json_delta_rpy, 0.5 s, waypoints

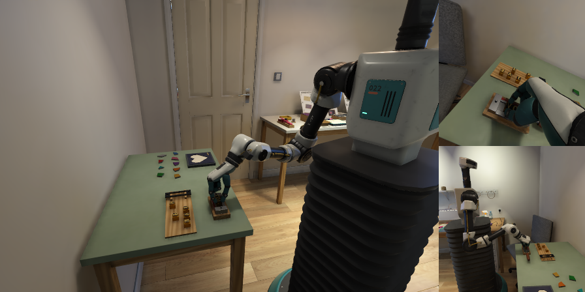R 418 -281 827, 12 27 -96, 95 -30 3, 4, tips 15 34 124, 16 61 125, 7 45 62, -10 43 56, -22 42 51. Camera 721 270 1280, -45 -82 -36, -88 48 0

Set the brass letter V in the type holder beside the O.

{"arm": {"position": {"x": -0.2, "y": -1.7, "z": -3.2}, "rotation": {"roll": 0.0, "pitch": -0.1, "yaw": 0.0}, "grip": 0.00, "thumb": {"thumb_x": 1.2, "thumb_y": 7.7, "thumb_z": -2.6}, "index": {"index_x": 1.0, "index_y": -8.2, "index_z": -2.2}, "middle": {"middle_x": 0.2, "middle_y": 0.0, "middle_z": 2.0}, "ring": {"ring_x": 0.0, "ring_y": 0.0, "ring_z": 1.0}, "little": {"little_x": 1.0, "little_y": -1.0, "little_z": 1.0}}}
